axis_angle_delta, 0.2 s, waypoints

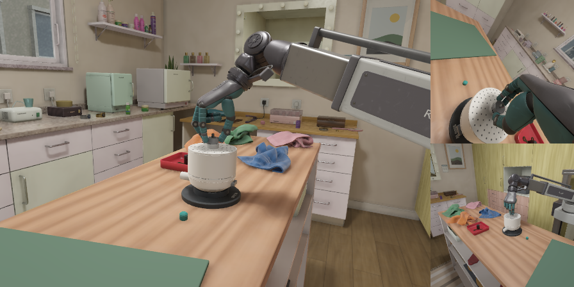R 642 -189 150, 1 -1 -100, 83 56 0, 24, tips 15 28 122, 24 67 123, 7 66 123, -9 31 76, -18 31 68. Base. Camera 368 434 284, 39 -90 -22, -92 -40 3

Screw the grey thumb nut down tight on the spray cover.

position: 0.0 0.0 0.0; rotation: 0.00 0.00 -1.00 14.2; gripper: 0.8; thumb: 0.0 0.4 -0.1; index: 0.0 -0.2 0.0; middle: 0.0 -0.3 -0.1; ring: 0.0 -0.1 -0.4; little: 0.1 0.0 -0.3
base: 0.0 0.0 0.0
